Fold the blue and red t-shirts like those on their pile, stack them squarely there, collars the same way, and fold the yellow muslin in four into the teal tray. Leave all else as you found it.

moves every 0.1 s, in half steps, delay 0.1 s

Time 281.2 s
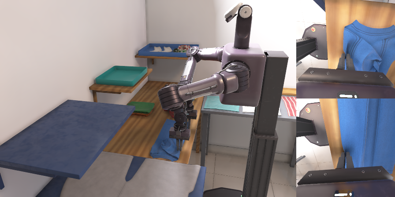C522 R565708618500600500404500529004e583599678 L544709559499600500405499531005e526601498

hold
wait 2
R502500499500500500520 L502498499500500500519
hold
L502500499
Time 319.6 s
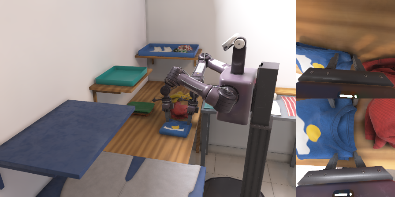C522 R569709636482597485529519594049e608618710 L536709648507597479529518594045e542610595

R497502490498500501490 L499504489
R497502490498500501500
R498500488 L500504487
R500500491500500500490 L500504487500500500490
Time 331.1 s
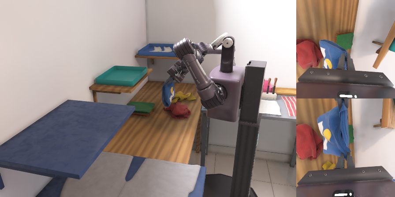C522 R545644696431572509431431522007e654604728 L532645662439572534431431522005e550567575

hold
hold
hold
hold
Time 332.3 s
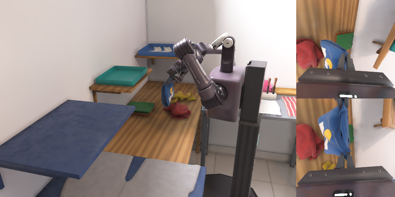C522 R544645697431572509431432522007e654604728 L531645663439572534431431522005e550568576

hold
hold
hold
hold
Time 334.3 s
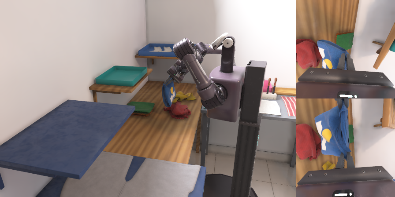C522 R544645697431572509431432522007e654604728 L531645663439572534431431522005e550568576

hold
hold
R495498498501500502500 L495500498502500504500
R485500501503500505500 L485500501503500505500
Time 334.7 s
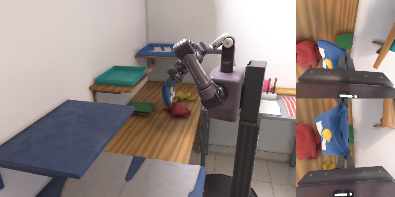C522 R544645697431572509431432522007e654604728 L531645663439572534431431522005e550568576

R476502506505500509500 L475502504504502507500
R468504508506500511500 L467502506507502510500
R462506509505500513500 L463504508509502513500
R458506511507502517500 L459506508508502516500
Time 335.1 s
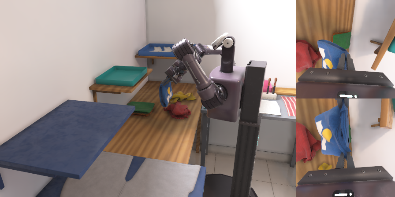C522 R539646698428568511434427520007e652605729 L526646665436568536435427521005e549569576

R458508511507502517500 L457508509508504516500
R458510511507500517500 L458510511508504516500e492508511
R458512511506500515500 L460512510507504514500e493508513
R461514511506502512500 L460514510506504512500
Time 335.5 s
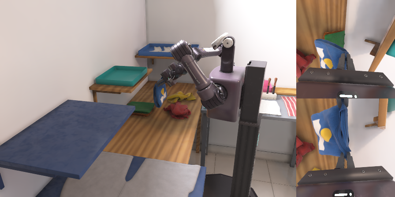C522 R529648701420559514444419518007e648606730 L517648667430558542444419518005e547570578

R462516509506502511500 L462516509508504511500
R462518509504500512500e476502501 L462518509507504510500
R463520508504500512500 L462520509507504510500
R464520510506502511500 L463522508506504511500
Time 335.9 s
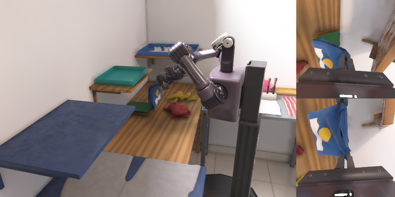C522 R520652704416551517451414515007e643607731 L508652670427550546451414515005e543573580

R466524509 L466524509504504507500
R468524508 L468526508503504501500e482518505
R471522506 L471524506
R477520503503502501500 L477520503502502499500
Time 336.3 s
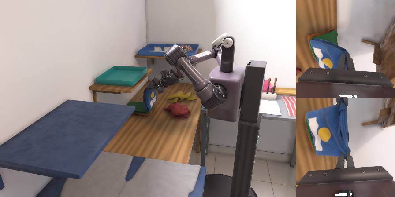C522 R512658707414547519455412514007e637607731 L500658673426545550455412514005e539577581

R484516504 L483514502503502501500
R489512501 L489512501
hold
hold
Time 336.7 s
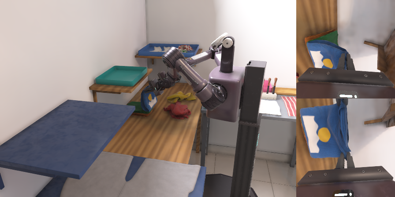C522 R508662708414547520455412514007e632608731 L495662674427545551455412514005e536580582

hold
hold
hold
hold
R485510501500500500500 L488510502502502499500e478518493
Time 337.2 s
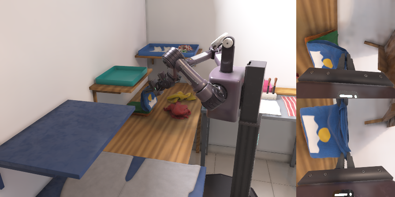C522 R508662708414547520455412514007e632608731 L495662674427545551455412514005e536580582

R471524506499500498500 L474524507501504497500e460538487
R465532507498500496500 L463532508501504497500e454546486
R465528507 L465530507503502496500e459548486
R470526507499500498500 L470528507503502496500e462546484
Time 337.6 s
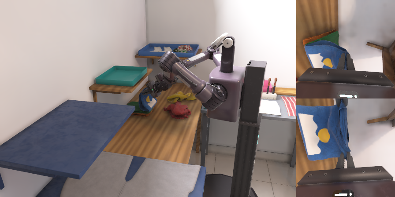C522 R503667709415548519454413515007e627608730 L490667676429546553454412515005e530586580

R474524507 L474524507501504497500e468544485
R484512504 L483512502e479528491
R496504500502500499500
L504498498
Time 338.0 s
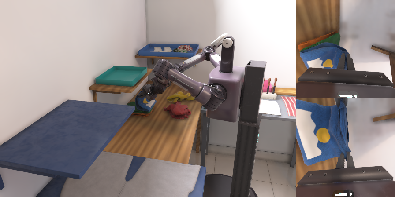C522 R497672711415549519453413515007e621610729 L484672677431548554452414515005e523594576

hold
hold
hold
hold
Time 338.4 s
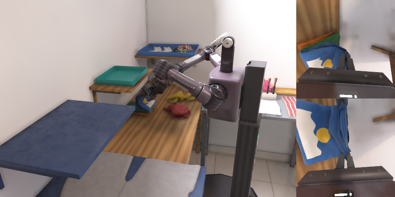C522 R497672711415550519452413515007e620609729 L485672677431548555452413515005e523595577

R500498500
hold
hold
hold
Le494510497
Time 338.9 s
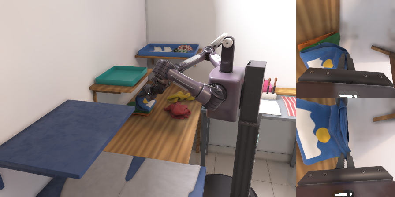C522 R497672711415550519452413515007e620609729 L485672677431548555452414515005e523595577

Le476538483
L501498497e462564470
Le462576466
Le468578469
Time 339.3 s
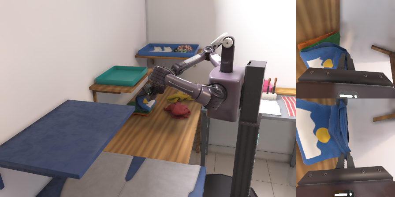C522 R497672711415550519452413515007e620609729 L485672678431548554452414515005e519602573

Le474578475
Le480578479
Le485580481
Le487582484
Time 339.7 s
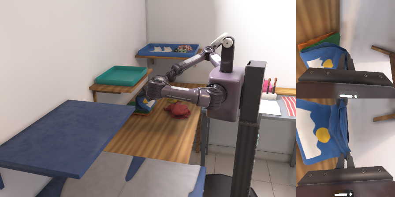C522 R497672711415550519452413515007e620609729 L485672677431548554452414515005e513618567

Le495578487
Le499576489
Le504576491
Le508574494
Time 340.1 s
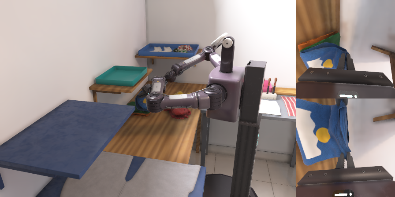C522 R497672711415550519452413515007e621610729 L484672677431548554452414515005e512636564

L504498498e511570494
Le517572498
Le521570501
Le521558501
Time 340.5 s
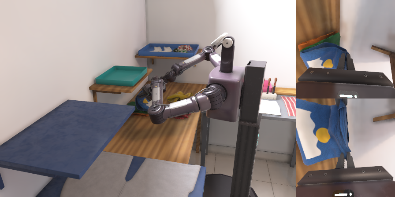C522 R497672711415550519452413515007e621609729 L485672677431548554452414515005e514652563

hold
hold
hold
R499500498500500500500 L499500498
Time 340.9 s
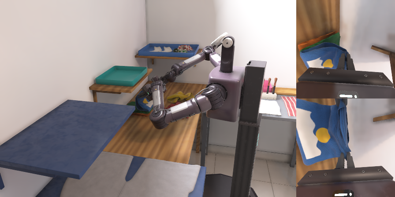C522 R497672711415550519452413515007e620609729 L485672677431548554452414515005e517660563

R489512501499500498500 L488512502501500497500
R476524506498500496500 L474524507500500496500
R470532507499500494500 L468532508500502496500
R470532507499500494500 L468532508500502496500
